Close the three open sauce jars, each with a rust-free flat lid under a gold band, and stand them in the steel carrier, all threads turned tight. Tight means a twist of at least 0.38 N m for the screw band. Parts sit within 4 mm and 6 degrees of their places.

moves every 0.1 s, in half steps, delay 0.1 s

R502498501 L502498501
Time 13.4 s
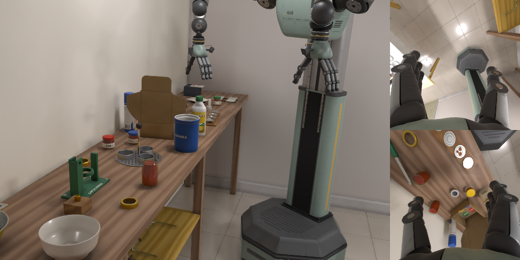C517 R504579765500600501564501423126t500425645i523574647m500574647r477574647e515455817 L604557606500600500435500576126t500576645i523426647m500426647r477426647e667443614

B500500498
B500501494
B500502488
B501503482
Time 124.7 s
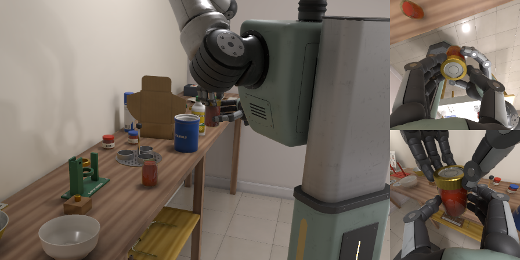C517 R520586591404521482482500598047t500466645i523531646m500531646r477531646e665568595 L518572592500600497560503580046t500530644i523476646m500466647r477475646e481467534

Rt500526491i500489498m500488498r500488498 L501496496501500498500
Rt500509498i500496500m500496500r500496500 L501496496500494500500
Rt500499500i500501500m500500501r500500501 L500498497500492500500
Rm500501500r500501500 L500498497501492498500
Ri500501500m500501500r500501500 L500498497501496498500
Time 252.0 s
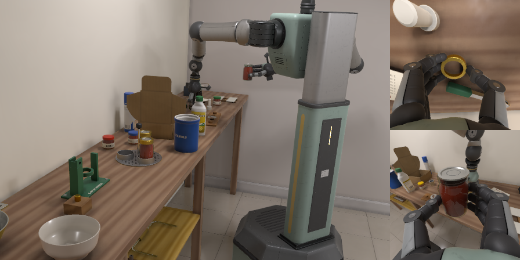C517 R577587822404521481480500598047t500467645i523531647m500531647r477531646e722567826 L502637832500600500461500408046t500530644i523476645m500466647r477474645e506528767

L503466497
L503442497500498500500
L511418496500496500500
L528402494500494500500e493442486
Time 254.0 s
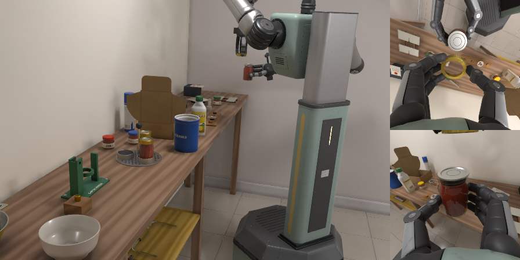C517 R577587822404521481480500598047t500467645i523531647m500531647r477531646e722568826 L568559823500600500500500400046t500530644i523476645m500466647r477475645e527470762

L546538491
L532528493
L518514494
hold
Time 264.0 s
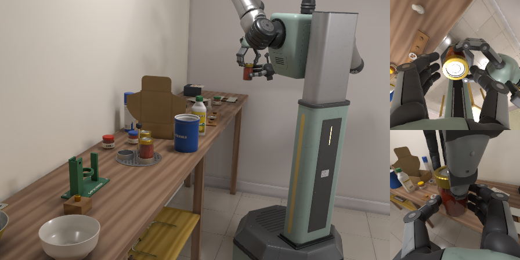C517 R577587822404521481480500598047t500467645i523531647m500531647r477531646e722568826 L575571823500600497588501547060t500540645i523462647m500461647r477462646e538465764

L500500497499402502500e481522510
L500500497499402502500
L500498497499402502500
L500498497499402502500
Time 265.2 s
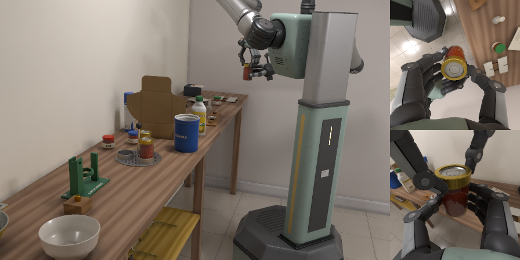C517 R577587823404521481480500598047t500467644i523531647m500532647r477531647e722568826 L575571823504600498429504570049t500532645i523471647m500466647r477471646e526478768

Lt500495499i500502499m500506499r500501500
Lt500482495i500504498m500515498r500506498
Lt500469488i500509496m500519496r500511495
Lt500468487i500512496m500520495r500514495
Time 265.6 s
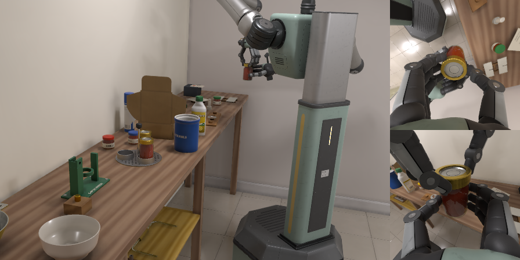C517 R577587823404521481480500598047t500467644i523531647m500532647r477531647e722568826 L575571823504600498429504570047t500531645i523476646m500466647r477473647e526478768

Lt500468487i500514496m500523495r500517495
hold
Lt500470488
Li500513496
L500498497500504500500
L500498497501526498500
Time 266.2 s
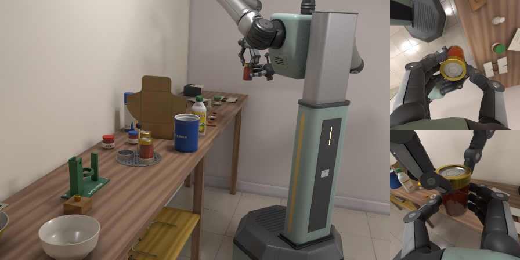C517 R577587823404521481480500598047t500467644i523531647m500532647r477531647e722568826 L574571823504600497430504571046t500529644i523477646m500465647r477473646e526478768

L501498498501554498500
L503498497503580500500
L503498497503596500500e524476499
L503498497501602498500
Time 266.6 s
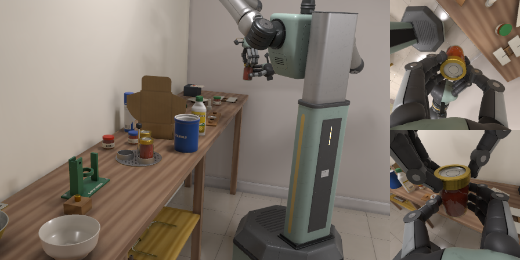C517 R577587822404521481480500598047t500467644i523530646m500532647r477531647e722568826 L575572823503600497468504595046t500529644i523477646m500465647r477473646e528476768

L503498497501604498500
L501500496503606500500
L501498496504606498500e526474493
L502498494501606498500
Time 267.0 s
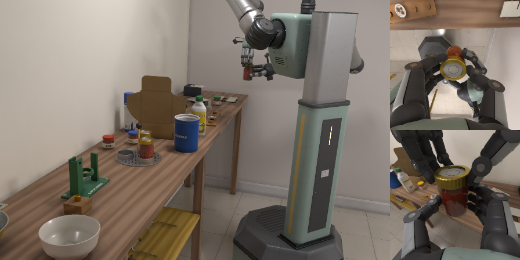C517 R577587822404521481480499598047t500467644i523530647m500531647r477531646e722568826 L575572823501600496554503584046t500529644i523477646m500465647r477473646e535469767

L501498493501602498500
L499498494504586498500
L499498494503568500500
L499498494500540500500
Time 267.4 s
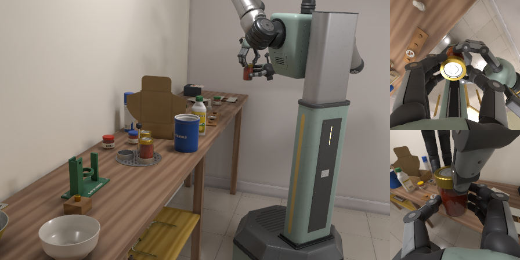C517 R577587822404521481481499598047t500466644i523530646m500531647r477531646e722568826 L576572823499600498592501539046t500529644i523477646m500465647r477474646e538466765

hold
L500498497501502498500
hold
L498498496500504500500
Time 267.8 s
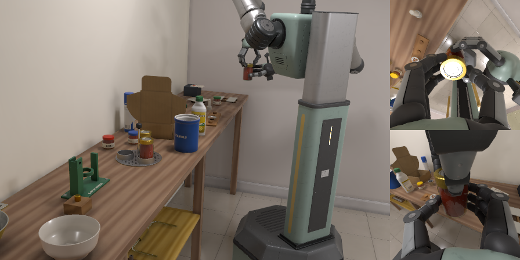C517 R577587823404521482481500598047t500466645i523530646m500531646r477531646e722568826 L576572823499600498596501529046t500529644i523476646m500465647r477474646e539465765

L498498496500512500500
L498498496501518498500
L499498494501522498500
Rt500533488i500485497m500483496r500483496 L498498496500522500500
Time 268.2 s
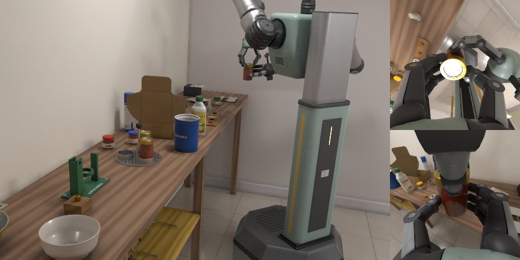C517 R577587823404521482482500598047t500466645i523530646m500531646r477530646e722568826 L576572823500600498598501522046t500529644i523476646m500466647r477474646e539465765

L500498497502516501500
hold
hold
hold
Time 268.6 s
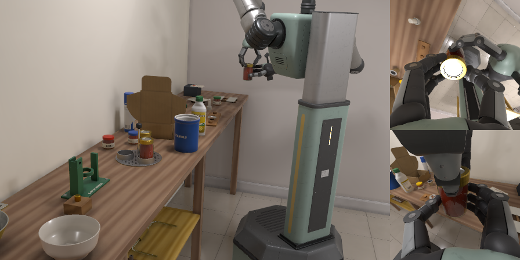C517 R577587823404521483482500598047t500466645i523530646m500530646r477530646e722568826 L576572823499600498599501515046t500529644i523476646m500466647r477475646e540464764

hold
B498503500
B494507500
B489512500
B484517500
B479522500
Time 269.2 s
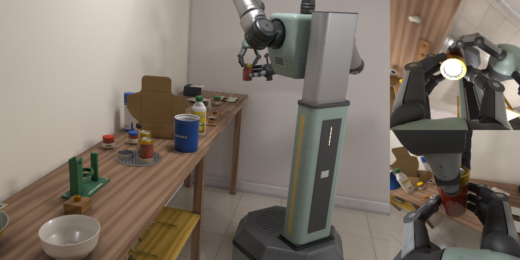C517 R575587818404521483482500598047t500466645i523530646m500530646r477530646e720568820 L574572819499600498599501515046t500529644i523476646m500466647r477475646e538464758

B476527500
B472531500
B469534500
L498498496 B466537500
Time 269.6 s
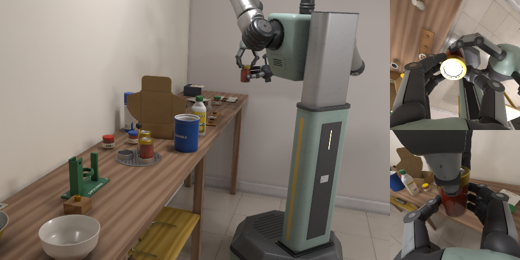C517 R570587802404521483482500598047t500466645i523530646m500530646r477530646e714568802 L569572802499600498599501515046t500529644i523476646m500466647r477475646e532464741

B463541500
B459545500
B457547500
B455549500
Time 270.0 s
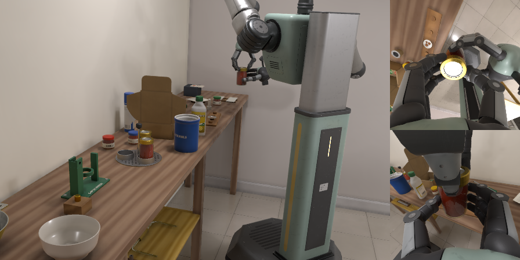C517 R563587782404521483482500598047t500466645i523530646m500530646r477530646e708568785 L562572782499600498599501515046t500529644i523476646m500466647r477475646e526464723

B454551501
B453552501
B452553500
B452552500
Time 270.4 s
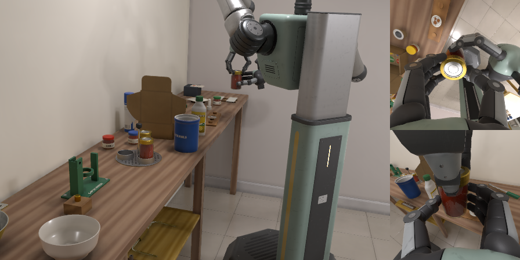C517 R553587753404521482482500598047t500466645i523530646m500530646r477530646e698568756 L552572753499600498599501515046t500529644i523476646m500466647r477475646e517464694

B453552500
B453552500
B453551500
B454550500
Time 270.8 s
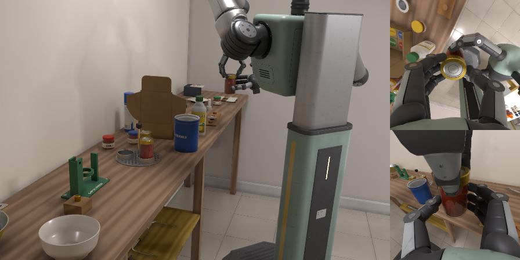C517 R544587723404521482482500598047t500466645i523530646m500530646r477530646e689568726 L543572723499600498599501515046t500529644i523476646m500466647r477475646e507464665

B457548500
B459546500
B461542500
B464539500
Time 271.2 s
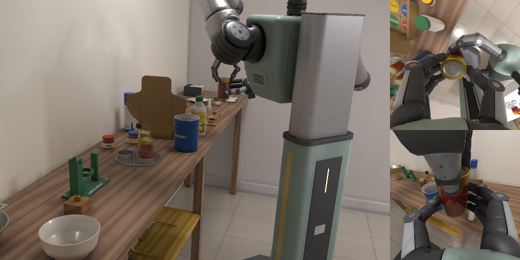C517 R534587695404521483482500598047t500466645i523530646m500530646r477530646e680568699 L533572695499600499599501515046t500529644i523476646m500466647r477475646e498464637

B468535500
B471532500
B475527500
B480523500
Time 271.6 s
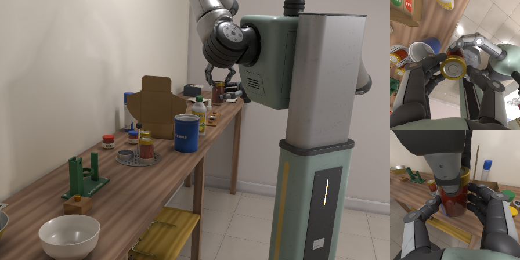C517 R528587675404521483482500598047t500466645i523530646m500530646r477530646e673568678 L527572675499600499599501515046t500529644i523476646m500466647r477475646e491464617

B483519500
B487514500
B492509500
hold
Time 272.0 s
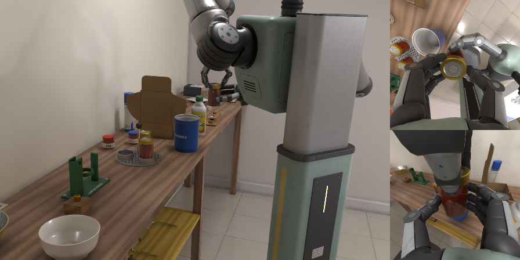C517 R524587664404521483482500598047t500466645i523530646m500530646r477530646e669568667 L523572664499600499599501515046t500529644i523476646m500466647r477475646e487464606

Rt500534487
hold
hold
hold
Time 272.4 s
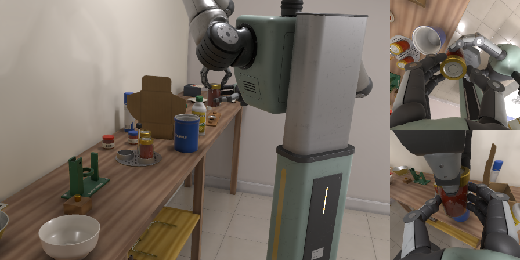C517 R524587663404521483482500598047t500466645i523530646m500530646r477530646e669568666 L523572663499600498599501515046t500529644i523476646m500466647r477475646e487464605

hold
hold
hold
hold
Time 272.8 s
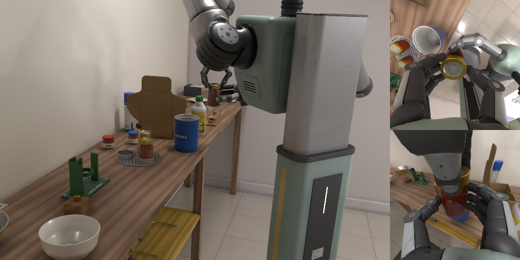C517 R524587663404521483482500598047t500466645i523530646m500530646r477530646e669568666 L523572663499600499599501515046t500529644i523476646m500466647r477475646e487464605

R500498497500500500500t500522494i500491499m500490499r500490499 L500498497500494500500
Rt500504499i500498500m500498500r500498500 L500498497500488500500
Rt500499500i500501500m500501500r500500499 L498498496500490500500
Rr500500499 L500498497500492500500i500513497
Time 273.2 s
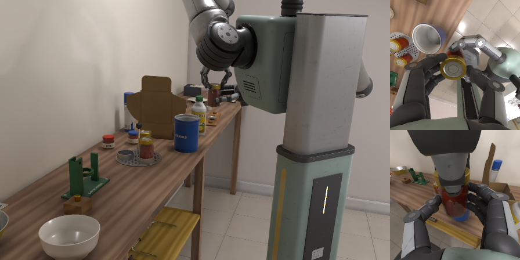C517 R524587663404521484483500599048t500465645i523531647m500531647r477531646e669568666 L523572663499600498598501521046t500529644i523476646m500466647r477475646e487464605

Rt500499500i500501500
Rm500501500r500501500 L500496497501498498500
Rt500497500i500504500m500504500r500504501
Rt500493500i500509500m500509500r500509501 L498498496
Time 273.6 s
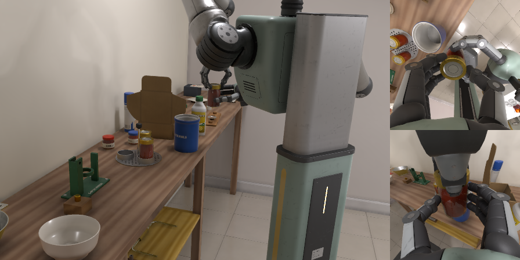C517 R524587663404521483482500598052t500463645i523532647m500533647r477532646e669568666 L523572663499600498597501525046t500529644i523476647m500465647r477474646e486465605

Rt500489500i500512500m500511500r500511501 L492498494
Rt500489500i500512500m500511500r500511500 L482496493
Rt500493500 L463496488502498501500
Rt500497500 L447496480502496501500
